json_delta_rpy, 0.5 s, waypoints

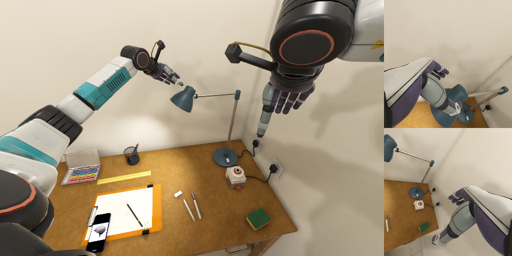R 446 74 1382, 0 0 -100, 100 0 0, 93, tips 15 -10 122, 21 103 119, 4 105 123, -13 105 119, -28 101 98. L 624 486 1320, 51 -55 -66, -66 -74 11, 77, tips 15 -1 122, 21 -93 122, 4 -93 123, -12 -94 120, -28 -94 102. Camera 99 49 1591, 64 45 -62, 57 -82 0

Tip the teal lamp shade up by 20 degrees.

{"right": {"position": {"x": -0.7, "y": 0.2, "z": 0.4}}, "left": {"position": {"x": 5.7, "y": -6.1, "z": -5.6}, "rotation": {"roll": -0.3, "pitch": 2.2, "yaw": 2.0}, "thumb": {"thumb_x": 0.1, "thumb_y": 0.3, "thumb_z": 0.0}, "index": {"index_x": 0.0, "index_y": -0.2, "index_z": 0.2}, "middle": {"middle_x": 0.0, "middle_y": -0.2, "middle_z": 0.0}, "ring": {"ring_x": -0.1, "ring_y": -0.3, "ring_z": 0.0}, "little": {"little_x": 0.0, "little_y": -0.2, "little_z": 0.5}}}
